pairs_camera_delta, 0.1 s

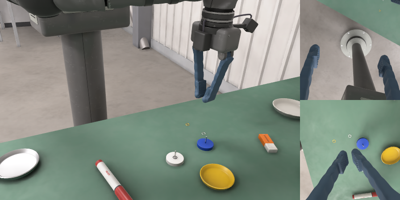R 131 -14 591, -3 87 49, 55 42 -72, 9. L 138 -356 681, -2 88 48, -73 31 -61, 124. Camera 390, 2 -88 -48

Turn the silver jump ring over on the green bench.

R: position x=+20 y=+32 z=+15 rotation rx=-0.9 ry=+17.7 rz=+9.3 grip=+1 | L: position x=+0 y=+0 z=+0 rotation rx=+0.0 ry=+0.0 rz=+0.1
